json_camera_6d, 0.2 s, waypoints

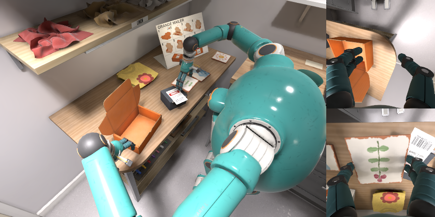R 127 -158 1018, -2 65 76, -57 62 -54, 114, tips 0 -69 146, 12 62 147, -12 62 147. L -154 192 675, 14 39 91, -48 83 -28, 82, tips 0 50 146, 12 -49 147, -12 -50 147. Base. Camera 1582, 2 -65 -76
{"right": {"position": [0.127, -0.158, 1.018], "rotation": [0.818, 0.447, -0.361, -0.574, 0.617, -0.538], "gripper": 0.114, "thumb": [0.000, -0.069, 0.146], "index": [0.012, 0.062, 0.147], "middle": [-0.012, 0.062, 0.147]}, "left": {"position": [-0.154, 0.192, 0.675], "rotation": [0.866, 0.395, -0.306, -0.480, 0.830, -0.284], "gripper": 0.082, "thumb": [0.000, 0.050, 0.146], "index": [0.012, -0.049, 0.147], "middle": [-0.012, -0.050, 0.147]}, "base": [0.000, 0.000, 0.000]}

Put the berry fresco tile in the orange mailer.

{"right": {"position": [0.088, -0.128, 0.992], "rotation": [0.833, 0.433, -0.345, -0.553, 0.623, -0.553], "gripper": 0.099, "thumb": [0.000, -0.042, 0.149], "index": [0.012, 0.038, 0.148], "middle": [-0.012, 0.038, 0.149]}, "left": {"position": [-0.154, 0.192, 0.674], "rotation": [0.866, 0.396, -0.305, -0.480, 0.830, -0.283], "gripper": 0.081, "thumb": [0.000, 0.050, 0.146], "index": [0.012, -0.049, 0.147], "middle": [-0.012, -0.049, 0.146]}, "base": [0.000, 0.000, 0.000]}
